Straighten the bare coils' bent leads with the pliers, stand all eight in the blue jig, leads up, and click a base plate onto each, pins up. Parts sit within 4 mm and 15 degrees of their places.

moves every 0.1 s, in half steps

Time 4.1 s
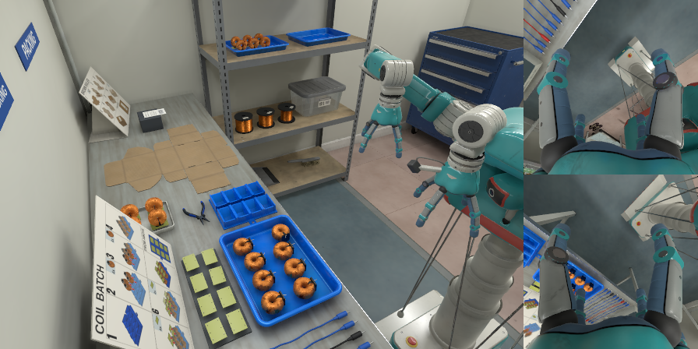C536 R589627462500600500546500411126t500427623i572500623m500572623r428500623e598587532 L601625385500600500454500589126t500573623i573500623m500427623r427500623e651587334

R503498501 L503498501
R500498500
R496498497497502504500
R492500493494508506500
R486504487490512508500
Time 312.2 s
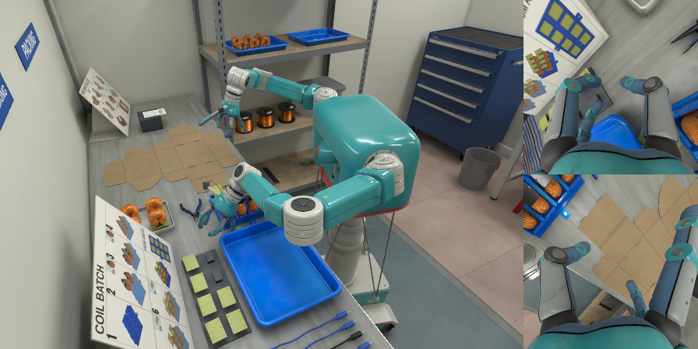C536 R459651533466593485457499590075t500456623i596500608m500544623r404500608e495626607 L453685434439573470456500590039t500527623i526500623m500474623r402500607e524635389

L477496488
L478496489r498500498
L484496493
hold
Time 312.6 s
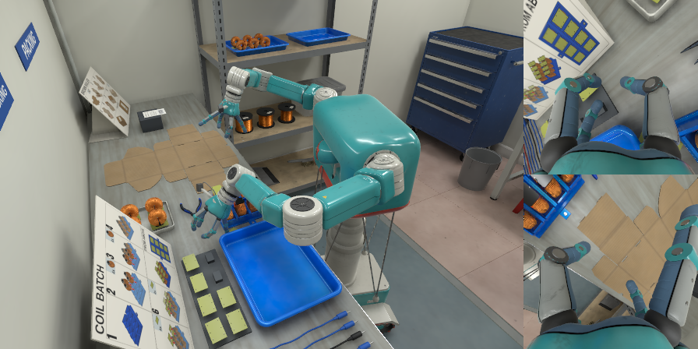C536 R459651533466593485457499590075t500456623i596500608m500544623r404500608e495626607 L449685432439573470456500590039t500527623i526500623m500474623r401500606e524635389

hold
Lr498500498
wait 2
L486498496501502502500r498500498
L471498493501506502500
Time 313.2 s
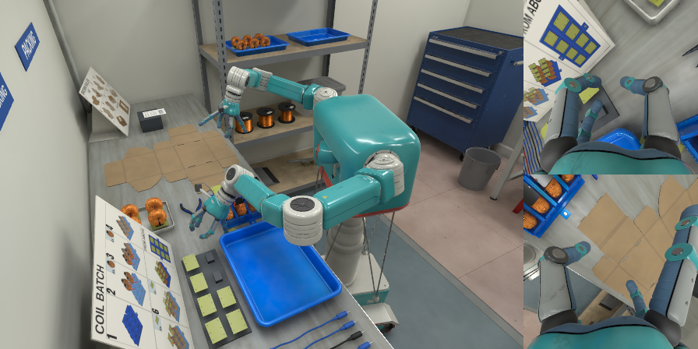C536 R459651533466593485457499590075t500456623i596500608m500544623r404500608e495626607 L448685431438573471457500590039t500527623i526500623m500474623r399500604e524635389

L462498494500510500500
L460496497500512500500
L460496506500518500500
L463496516500524500500
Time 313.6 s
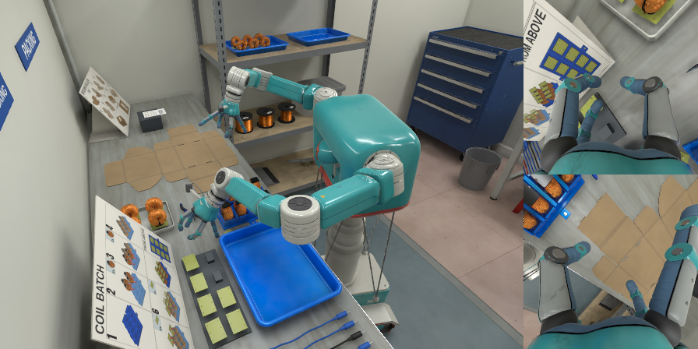C536 R459651533466593485457499590075t500456623i596500608m500544623r404500608e495626607 L438685432435573478468500595039t500527623i526500623m500474623r398500603e522636391

L466498521500528500500
L469496522500528500500
L470498524501526502500
L467496527501526502500
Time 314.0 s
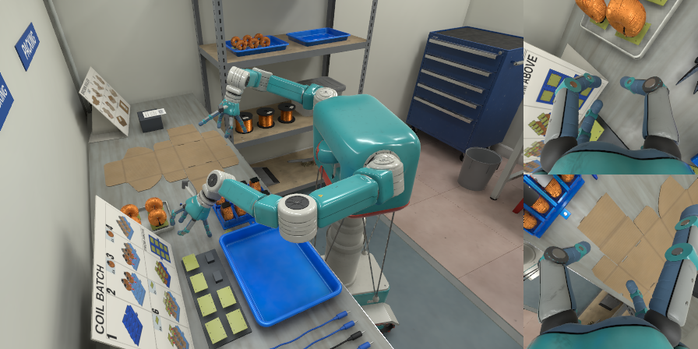C536 R459651533466593485457499590075t500456623i596500608m500544623r404500608e495626607 L430685437432573491487500599039t500527623i526500623m500474623r398500603e521637393

L469496526500526500500
L472488524500522500500
L487472514500514500500
L500456504
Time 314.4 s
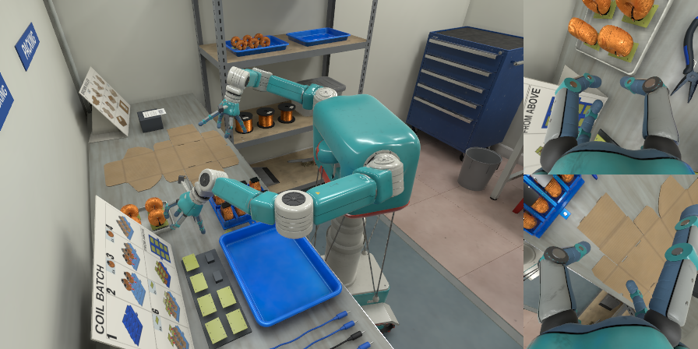C536 R459651533466593485457499590075t500456623i596500608m500544623r404500608e495626607 L426681441432573501501500600039t500527623i526500623m500474623r398500603e519637396

L506458499
L504470500
L503482501
hold
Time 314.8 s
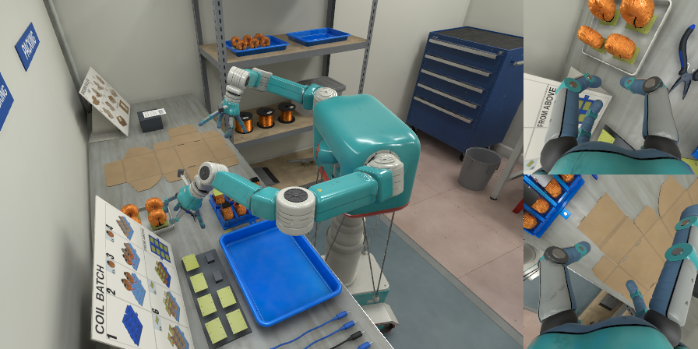C536 R459651533466593485457499590075t500456623i596500608m500544623r404500608e495626607 L426676441432573501501500600039t500527623i526500623m500474623r398500603e520633395

hold
L502498499
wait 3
L511504503500506491500
L518512508498514480500
L526518511496522472500
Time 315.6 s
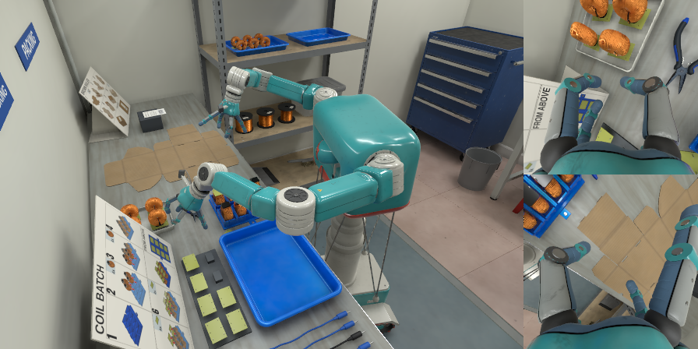C536 R459651533466593485457499590075t500456623i596500608m500544623r404500608e495626607 L428678441437578503505500600039t500527623i526500623m500474623r398500603e519633396

L531522515496526468500
L534526511496524468500
L534526508497520474500
L535526501498512485500
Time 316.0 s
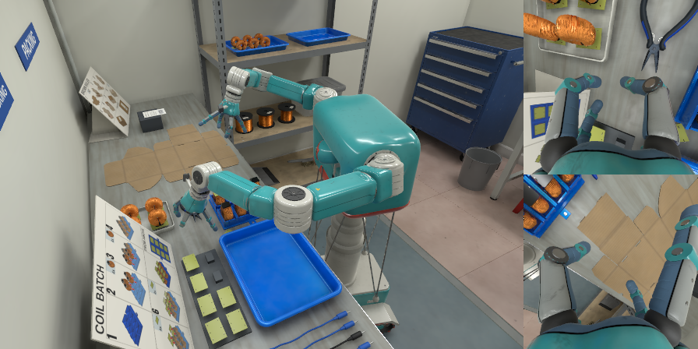C536 R459651533466593485457499590075t500456623i596500608m500544623r404500608e495626607 L435684444457590510523500597039t500527623i526500623m500474623r398500603e518634397

L530524497
L524520494
L518512495
L511506499
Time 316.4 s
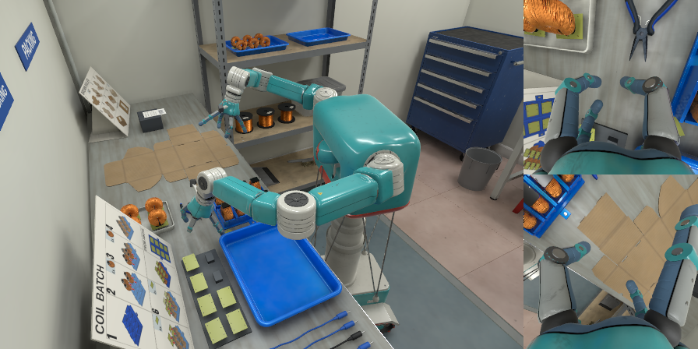C536 R459651533466593485457499590075t500456623i596500608m500544623r404500608e495626607 L440689443459591510524500597039t500527623i526500623m500474623r398500603e520636394

L504500500
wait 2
L502498499
L502500499
L504502500
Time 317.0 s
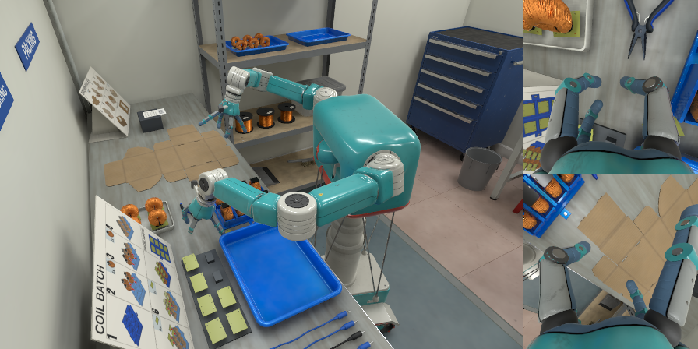C536 R459651533466593485457499590075t500456623i596500608m500544623r404500608e495626607 L441690443459591510524500597039t500527623i526500623m500474623r398500603e521636393

L504502500
L504502500
L504502500
L504502500
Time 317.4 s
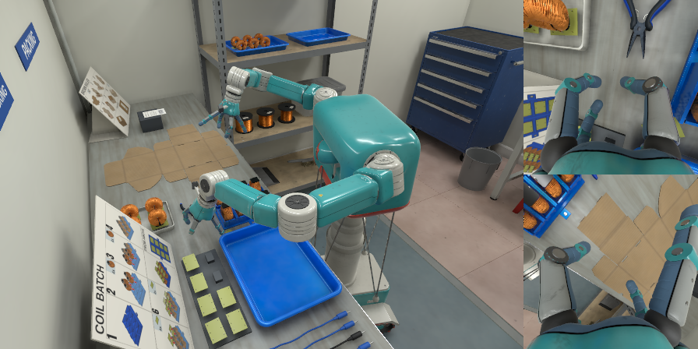C536 R459651533466593485457499590075t500456623i596500608m500544623r404500608e495626607 L441691443459591510524500597039t500527623i526500623m500474623r398500603e521637393

L504502500
L504504500
L504504500
L504502500
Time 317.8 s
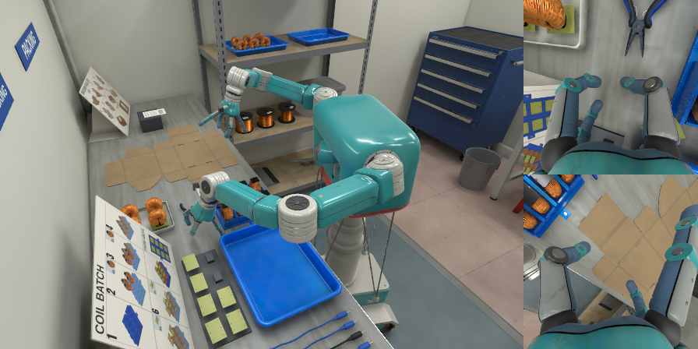C536 R459651533466593485457499590075t500456623i596500608m500544623r404500608e495626607 L442693443459591510524500597039t500527623i526500623m500474623r398500603e521637393

L504502500
L504504498r499500499
L504504498
L500496500
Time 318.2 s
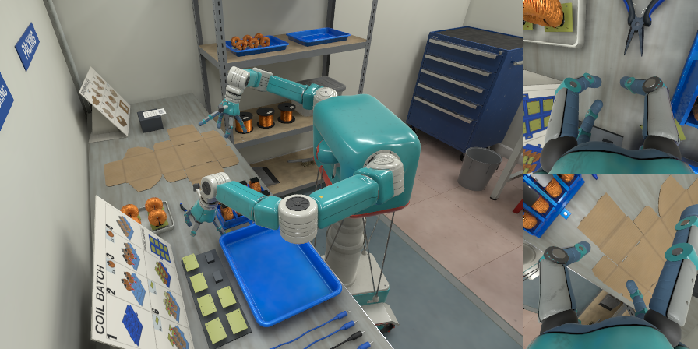C536 R459651533466593485457499590075t500456623i596500608m500544623r404500608e495626607 L442693443459591510524500597039t500527623i526500623m500474623r398500602e521637392

hold
L501496502
hold
hold
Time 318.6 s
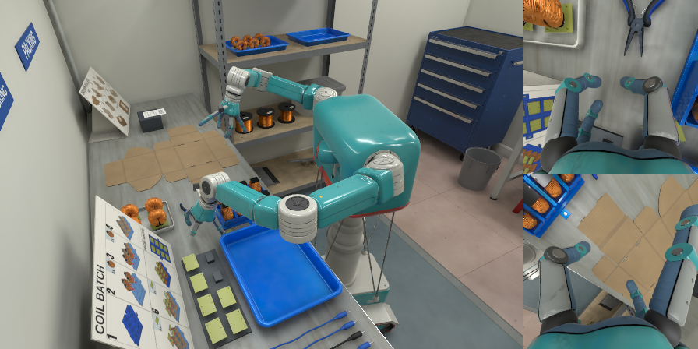C536 R459651533466593485457499590075t500456623i596500608m500544623r404500608e495626607 L442693443459591510524500597039t500527623i526500623m500474623r397500602e521637393

hold
L492500498
L483500494
L477500492
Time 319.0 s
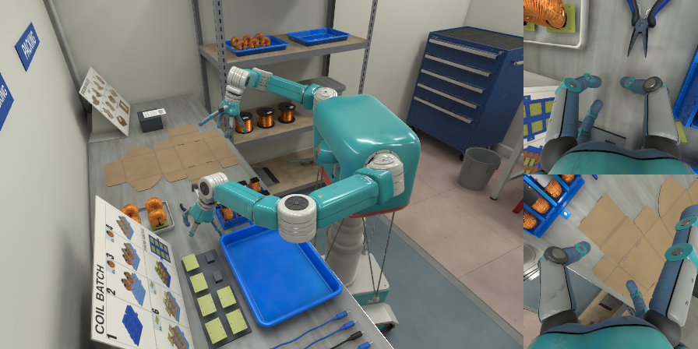C536 R459651533466593485457499590075t500456623i596500608m500544623r404500608e495626607 L440693442459591510524500597039t500527623i526500623m500474623r397500601e520638394

L473498492
L470498496
L469498497
L470498499
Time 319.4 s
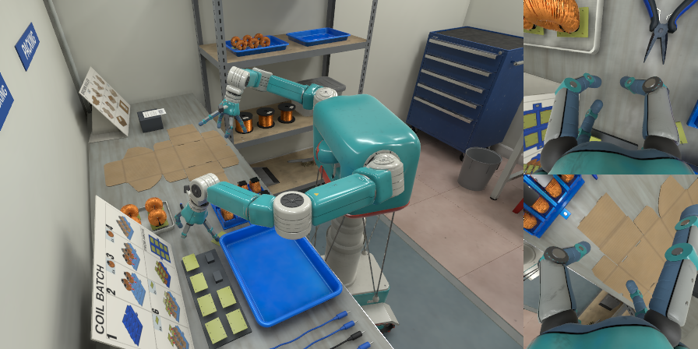C536 R459651533466593485457499590075t500456623i596500608m500544623r404500608e495626607 L435693441460591510524500597039t500527623i526500623m500474623r396500601e518639398

L469498497
L474498498
L479498500
L488496500
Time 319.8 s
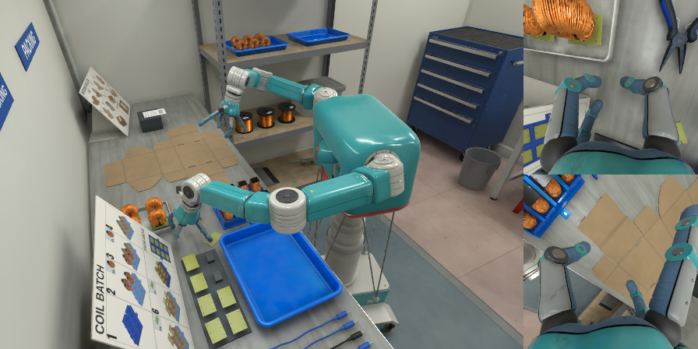C536 R459651533466593485457499590075t500456623i596500608m500544623r404500608e495626607 L428693441460591510524500597039t500527623i526500623m500474623r396500601e515640403

hold
L499498498
hold
hold
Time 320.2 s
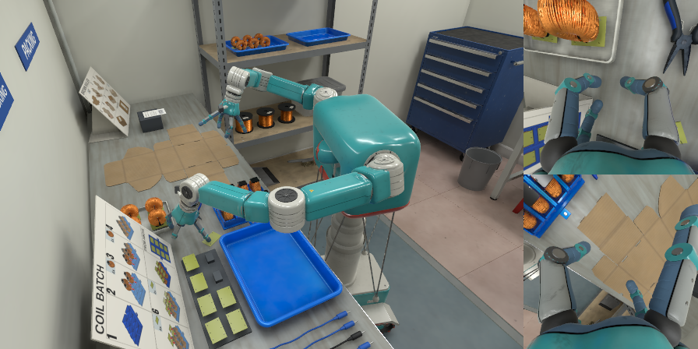C536 R459651533466593485457499590075t500456623i596500608m500544623r404500608e495626607 L427693440459591510524500597039t500527623i526500623m500474623r396500601e515640404

hold
hold
L496496505498500501500
L489490509
L490478508
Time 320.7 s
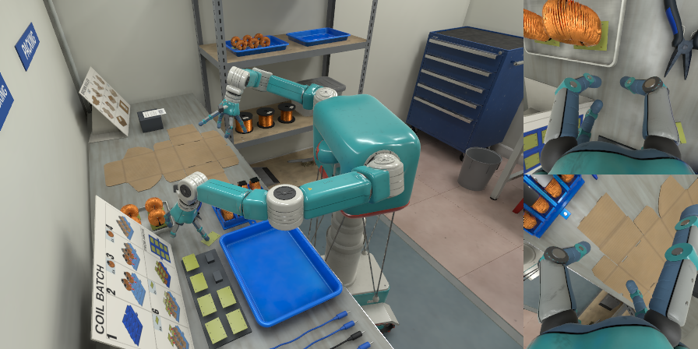C536 R459651533466593485457499590075t500456623i596500608m500544623r404500608e495626607 L426692442459591510524501597039t500527623i526500623m500474623r397500601e514640406

L497468504
L502468499
L503474501
hold
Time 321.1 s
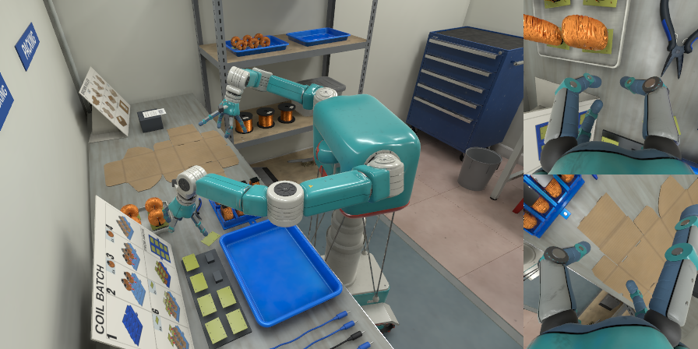C536 R459651533466593485457499590075t500456623i596500608m500544623r404500608e495626607 L426687442459591510524501597039t500527623i526500623m500474623r397500602e514637406

L502494499
hold
hold
L504496500500506500500t500510500i510500500m500490500r522500517
L509496500496510497500r563500522
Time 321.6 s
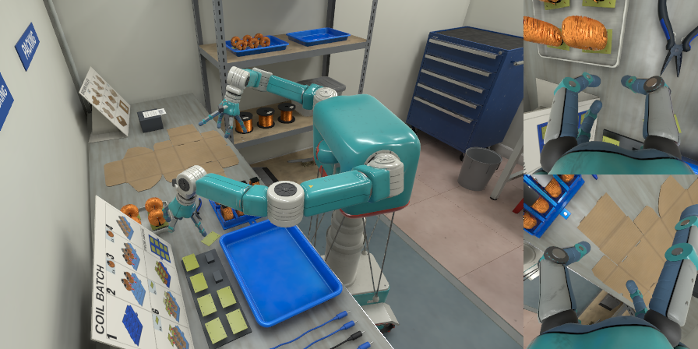C536 R459651533466593485457499590075t500456623i596500608m500544623r404500608e495626607 L426687441459591510526501597043t500528623i528500623m500472623r401500605e514637406

L513496499495514496500m500491500r560500519
L516496500495518496500r545500505
L519496497494522494500i502500500
L521496497493522492500
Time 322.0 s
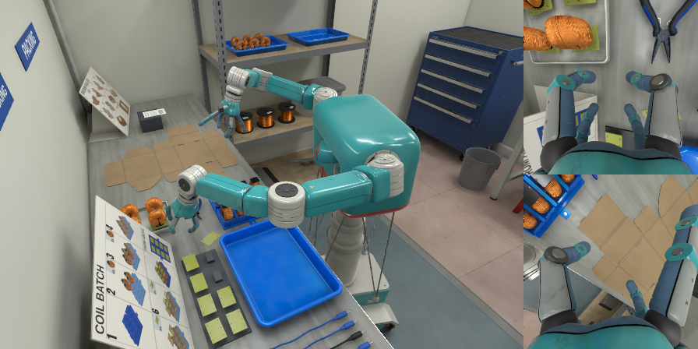C536 R459651533466593485457499590075t500456623i596500608m500544623r404500608e495626607 L430687441465593512540504592059t500536623i536500623m500463623r462500623e515636405

L521496497493522492500
L521496497493524492500
L520496496493524495500
L521496497493522495500
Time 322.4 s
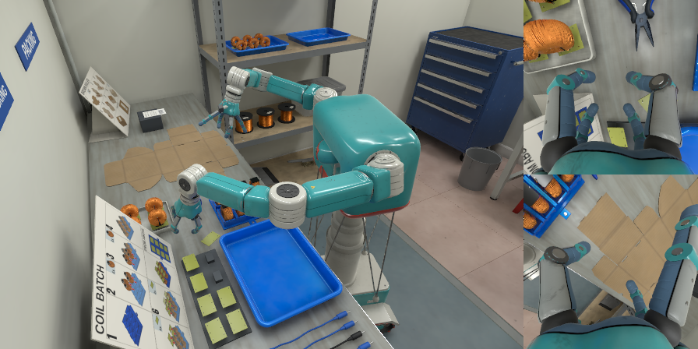C536 R459651533466593485457499590075t500456623i596500608m500544623r404500608e495626607 L434687440471595512555506583060t500536623i536500623m500463623r463500623e515636403

L521496497493522492500
L521496497493524492500
L520496498493524492500
L521496497493522492500
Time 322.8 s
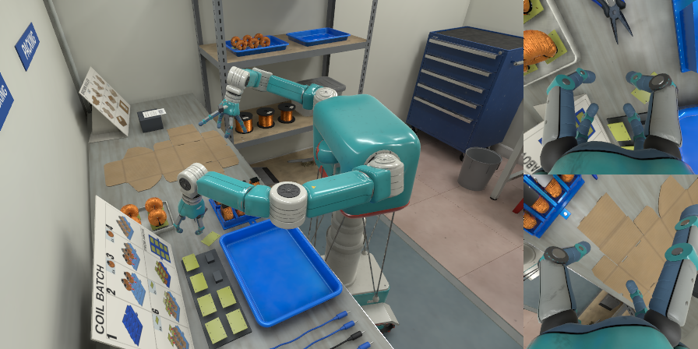C536 R459651533466593485457499590075t500456623i596500608m500544623r404500608e495626607 L438687440479597512569506572060t500536623i536500623m500463623r463500623e516635403

L521496497493522492500
L519496497493524495500
L520496498493524495500
L521494497493522492500
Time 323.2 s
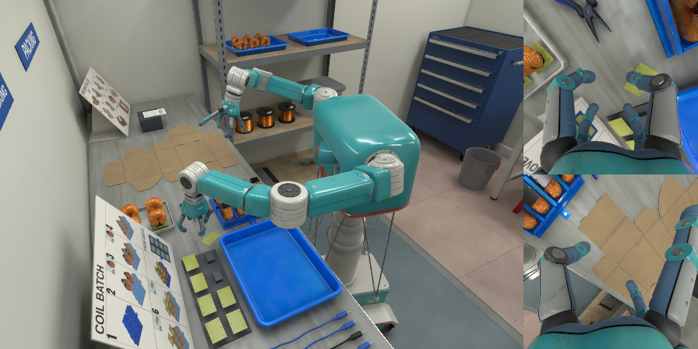C536 R459651533466593485457499590075t500456623i596500608m500544623r404500608e495626607 L443687439486598509581506559060t500536623i536500623m500463623r463500623e516634402

L521494497493522492500
L520496498493524492500
L520498498493524492500
L521496497493522492500
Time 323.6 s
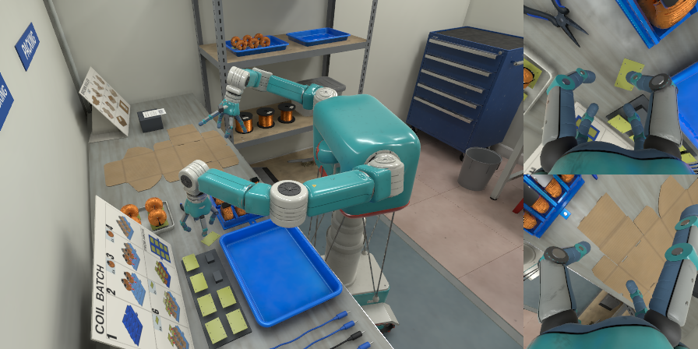C536 R459651533466593485457499590075t500456623i596500608m500544623r404500608e495626607 L447687438493600507590504543060t500536623i536500623m500463623r463500623e516634402

L521496497493522495500
L520496498493522495500
L518498499494520494500
L516496500494516494500
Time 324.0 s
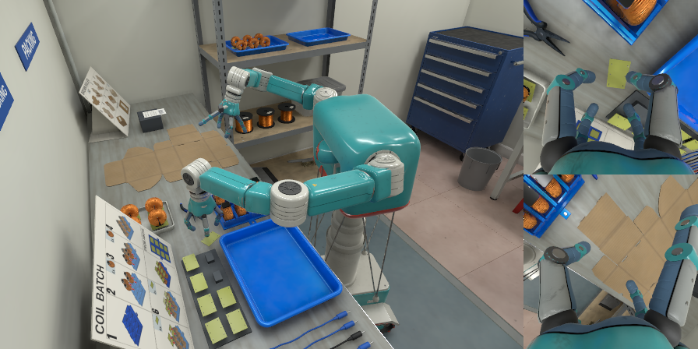C536 R459651533466593485457499590075t500456623i596500608m500544623r404500608e495626607 L451686438498600502596502529060t500536623i536500623m500463623r463500623e516633402

L513496499495512496500
L511496499498510496500
L508498498499508498500
hold
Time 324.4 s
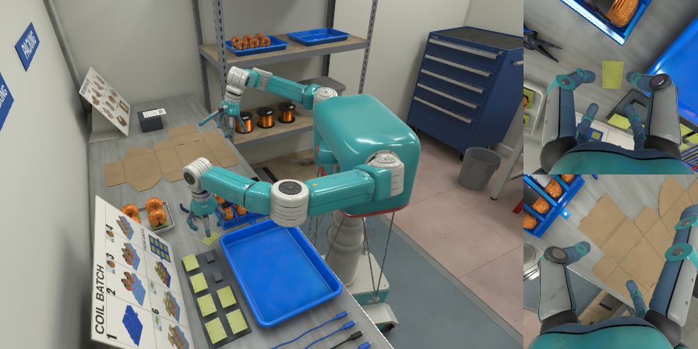C536 R459651533466593485457499590075t500456623i596500608m500544623r404500608e495626607 L452686438500600501598500522060t500536623i536500623m500463623r463500623e516633402

L503496501499502498500
L503496501
hold
hold
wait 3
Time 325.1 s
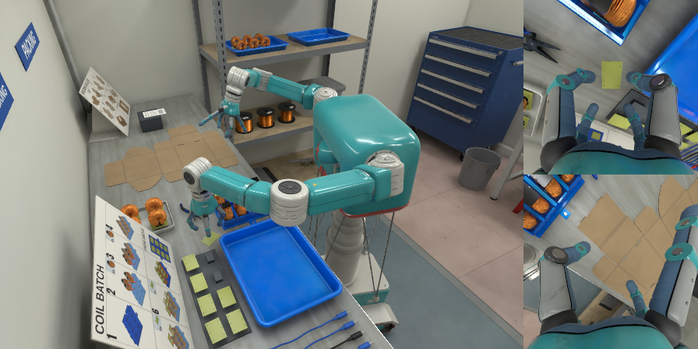C536 R459651533466593485457499590075t500456623i596500608m500544623r404500608e495626607 L453686438501600500598499522060t500536623i536500623m500463623r463500623e516632402

L504516500499504503500
L505534502499506503500
L504540500
L503534501500504500500
